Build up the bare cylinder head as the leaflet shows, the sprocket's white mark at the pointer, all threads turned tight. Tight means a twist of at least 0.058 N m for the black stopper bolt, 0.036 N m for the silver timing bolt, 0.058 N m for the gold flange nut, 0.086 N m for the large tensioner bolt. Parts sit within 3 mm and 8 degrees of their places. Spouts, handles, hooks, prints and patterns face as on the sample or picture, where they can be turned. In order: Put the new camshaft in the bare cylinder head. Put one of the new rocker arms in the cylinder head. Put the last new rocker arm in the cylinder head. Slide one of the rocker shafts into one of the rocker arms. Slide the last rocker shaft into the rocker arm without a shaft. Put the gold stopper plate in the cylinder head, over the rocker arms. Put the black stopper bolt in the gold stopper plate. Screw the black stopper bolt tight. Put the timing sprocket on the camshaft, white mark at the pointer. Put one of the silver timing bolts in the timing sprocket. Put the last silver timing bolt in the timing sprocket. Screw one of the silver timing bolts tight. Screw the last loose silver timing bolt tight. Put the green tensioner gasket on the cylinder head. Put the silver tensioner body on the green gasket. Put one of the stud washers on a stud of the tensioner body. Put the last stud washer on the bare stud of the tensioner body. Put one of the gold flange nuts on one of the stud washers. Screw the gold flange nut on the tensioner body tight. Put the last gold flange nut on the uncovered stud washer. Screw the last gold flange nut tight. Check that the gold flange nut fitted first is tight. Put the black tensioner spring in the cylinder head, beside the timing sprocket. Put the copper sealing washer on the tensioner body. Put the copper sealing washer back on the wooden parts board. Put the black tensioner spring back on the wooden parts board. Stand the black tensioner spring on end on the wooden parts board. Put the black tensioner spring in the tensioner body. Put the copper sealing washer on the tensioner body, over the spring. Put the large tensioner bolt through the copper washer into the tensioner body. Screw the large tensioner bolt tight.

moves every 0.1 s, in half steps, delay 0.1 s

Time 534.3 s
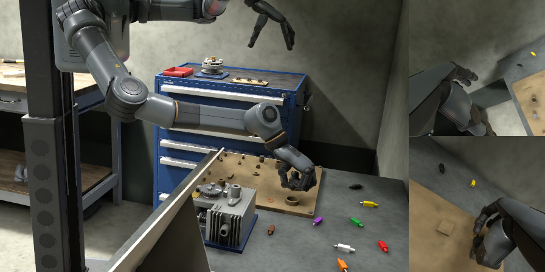C519 R569634517500600500591500459000t517535607i525556609m506544564r487542557e458574510 L555548595500600500400500509096t517513622i529394623m506393625r482393621e502528680

R479432481498482499500
R468426465500476497500
R455430453500474497500
R446442442500474497500
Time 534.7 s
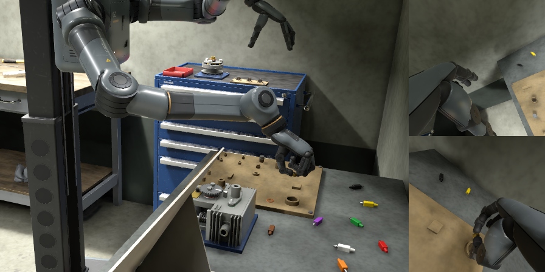C519 R566621512502600499595498470000t517535607i525556609m506545563r486543556e452569501 L555548596500600500400500509096t517513622i529394623m506393625r482393621e502528680

R440454436500472497500
R436466431500472497500
R433474428500474497500e427432454
R431482424500474497500
